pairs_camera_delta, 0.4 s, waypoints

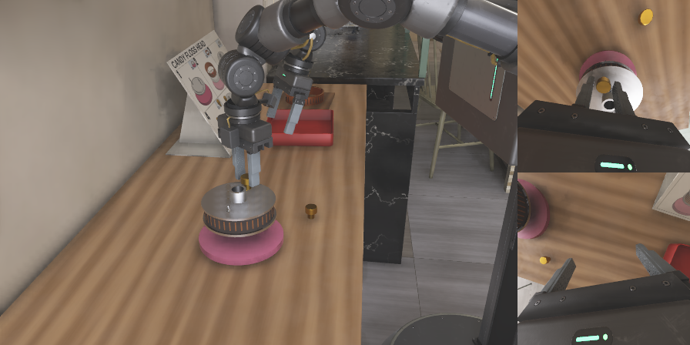R 51 -125 1159, -28 90 33, -32 -41 85, 110. L -23 7 960, 4 89 45, 64 32 -70, 33. Base. Camera 562, -5 -89 -45

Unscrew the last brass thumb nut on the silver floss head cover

R: position x=+0 y=+0 z=+0 | L: position x=+0 y=+0 z=+0 grip=-33 | base forward=+0 left=+0 turn_left=+0.0
